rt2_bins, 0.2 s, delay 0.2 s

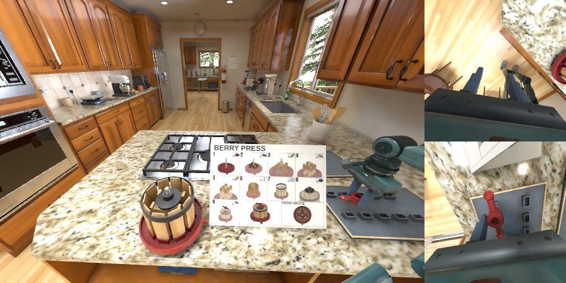R 281 -616 113, 1 0 -100, 95 -32 1, 33. L 377 424 270, -1 2 -100, 15 -99 -2, 52. Base. Camera 116 -29 523, 83 -28 -48, -31 -95 0

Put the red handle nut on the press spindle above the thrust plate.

0 138 170 141 128 128 137 203 128 128 128 128 128 128 134 128 128 128
